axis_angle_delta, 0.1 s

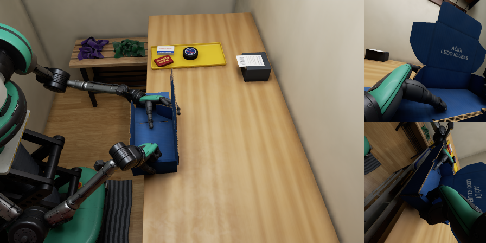R 560 -138 896, 39 -14 -91, 5 99 -13, 8, tips 15 35 124, 23 58 125, 6 58 124, -11 43 54, -22 42 51. L 603 87 884, 42 -81 -40, -84 -18 -50, 96, tips 39 10 122, 24 -108 123, 6 -106 125, -10 -40 66, -22 -39 60. Base. Camera 635 -650 1775, 3 63 -78, 100 -5 0

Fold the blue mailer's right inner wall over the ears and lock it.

right position: -0.1 -0.2 0.7; rotation: 0.69 0.67 0.26 0.9; gripper: 0.7; index: 0.0 0.0 0.0; middle: 0.0 0.0 0.0; ring: 0.0 0.0 0.1; little: 0.0 0.0 0.0
left position: 0.0 -0.3 -0.8; rotation: 0.82 -0.54 -0.20 2.5; thumb: -2.6 0.7 -0.2; index: 0.3 -0.2 -0.2; ring: -0.1 0.0 0.0; little: 0.0 0.0 0.0
base: 0.0 0.0 0.0
